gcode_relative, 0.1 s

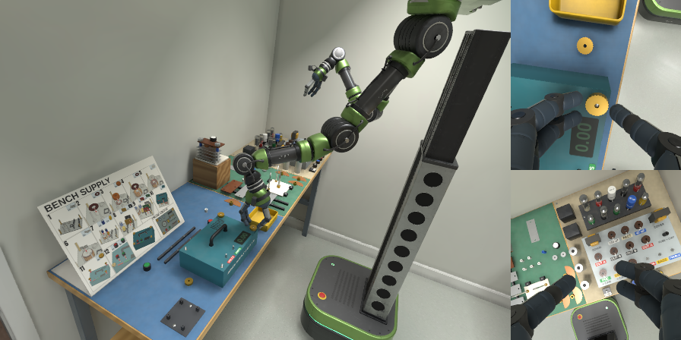R 535 -265 1243, 37 -4 -93, -26 -96 -6, 42, tips 0 -30 145, 12 29 147, -12 29 146. L 436 538 909, 4 1 -100, -100 -4 -4, 28, tips 0 23 146, 12 -22 147, -12 -22 147. Base. Camera 111 1299 1556, 36 -81 -46, -89 -45 9

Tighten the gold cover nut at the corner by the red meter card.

T1 G91 G1 X0.0 Y0.0 Z0.0 A0.0 B0.0 C0.0 S41.6
T2 G91 G1 X0.6 Y0.0 Z-0.5 A0.1 B0.0 C11.7 S27.8
